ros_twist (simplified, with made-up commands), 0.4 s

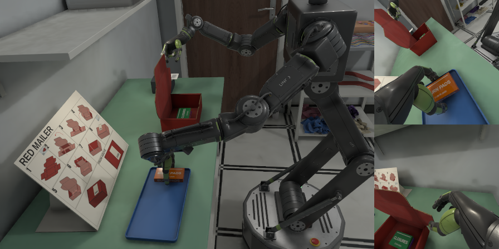R 603 -194 1043, 0 71 -70, 100 0 1, 32, tips 15 23 124, 24 70 126, 6 70 125, -10 40 66, -21 39 59. L 529 391 847, 1 -1 -100, -6 100 -1, 68, tips 15 -7 124, 24 -88 125, 6 -91 124, -10 -40 66, -22 -39 60. Base. Camera 308 1133 1517, 16 -83 -53, -99 -13 -8

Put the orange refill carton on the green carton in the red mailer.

right_twist: {linear: {x: 0.001, y: -0.001, z: -0.001}, angular: {x: 0.00, y: 0.00, z: 0.00}}
right_gripper: {position: 0.032}
right_thumb: {thumb_x: 0.000, thumb_y: 0.000, thumb_z: 0.000}
right_index: {index_x: 0.000, index_y: 0.000, index_z: 0.000}
right_middle: {middle_x: 0.000, middle_y: 0.000, middle_z: 0.000}
right_ring: {ring_x: 0.000, ring_y: 0.000, ring_z: 0.000}
right_little: {little_x: 0.000, little_y: 0.000, little_z: 0.000}
left_twist: {linear: {x: 0.001, y: 0.001, z: -0.001}, angular: {x: 0.00, y: 0.00, z: 0.00}}
left_gripper: {position: 0.056}
left_thumb: {thumb_x: 0.000, thumb_y: -0.023, thumb_z: 0.000}
left_index: {index_x: 0.001, index_y: -0.002, index_z: 0.000}
left_middle: {middle_x: 0.000, middle_y: 0.016, middle_z: 0.000}
left_ring: {ring_x: 0.000, ring_y: 0.000, ring_z: 0.000}
left_little: {little_x: 0.000, little_y: 0.000, little_z: 0.000}
cmd_vel: {linear: {x: 0.000, y: 0.000}, angular: {z: 0.000}}
